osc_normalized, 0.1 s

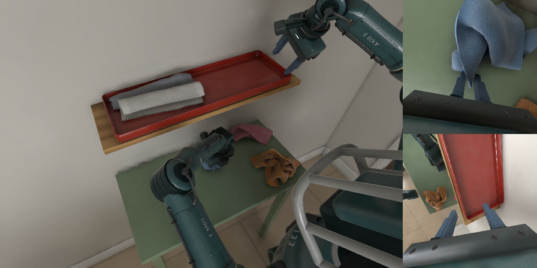R 497 -160 470, 44 0 -90, 90 1 44, 59. L 522 27 24, 14 0 -99, 8 -100 1, 19. Base. Camera 53 316 836, 60 -29 -75, -44 -90 -1

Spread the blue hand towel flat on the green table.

[0.000, 0.000, 0.000, 0.000, 0.000, 0.000, -0.08, 0.000, 0.000, 0.000, 0.000, 0.000, 0.000, 0.74, 0.000, 0.000, 0.000]
